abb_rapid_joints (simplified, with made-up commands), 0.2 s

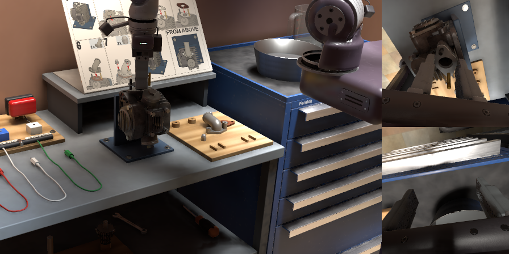R joints -8 -1 36 122 0 23 8, 314 -155 222, 0 0 -100, 0 100 0, 94. L joints 31 27 38 72 -1 43 -151, 438 414 186, -1 0 -100, 86 -51 -1, 35. Torso joints 839. Base. Camera -792 1210 703, 72 -56 -40, -59 -80 6
T_ROB_R: MoveAbsJ [-7.5,-0.8,35.8,121.9,0.0,23.2,7.5], v10, fine, tool0;
T_ROB_R: g_MoveTo 94.0;
T_ROB_L: MoveAbsJ [30.6,27.5,38.5,71.6,-0.6,42.9,-150.7], v10, fine, tool0;
T_ROB_L: g_MoveTo 34.7;
Set_torso [839.2];
Set_base [0.0,0.0,0.0];

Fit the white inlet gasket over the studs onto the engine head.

T_ROB_R: MoveAbsJ [-7.5,-0.8,35.8,121.8,0.0,23.3,7.6], v10, fine, tool0;
T_ROB_L: MoveAbsJ [30.6,27.7,38.6,71.6,-0.5,42.7,-150.9], v10, fine, tool0;
T_ROB_L: g_MoveTo 30.0;
Set_base [0.1,0.0,0.0];
